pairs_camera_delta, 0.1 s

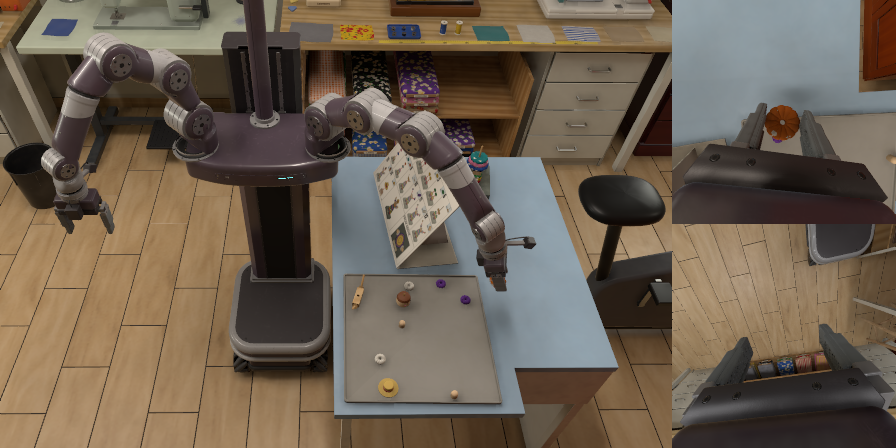R -642 8 1483, -1 66 75, 100 0 2, 94. L 444 146 1523, 35 63 69, -22 77 -59, 48. Base. Camera 1374, 1 -66 -75

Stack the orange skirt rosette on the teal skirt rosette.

R: position x=+0 y=+0 z=+0 | L: position x=+10 y=-54 z=+26 rotation rx=+3.1 ry=-7.1 rz=-5.0 grip=-10 | base forward=+0 left=+0 turn_left=+0.0
